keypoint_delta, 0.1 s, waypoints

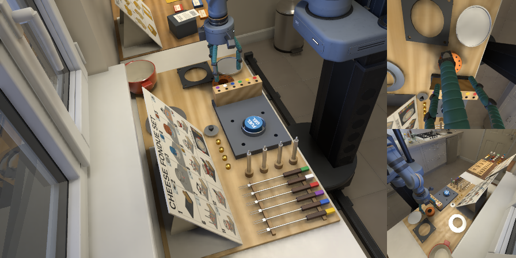R 13 751 983, 1 100 0, 43 0 90, 101. Base. Camera 1662, -10 73 68, 99 13 0

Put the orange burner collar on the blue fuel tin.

R501542501497500502499500502 B500500500
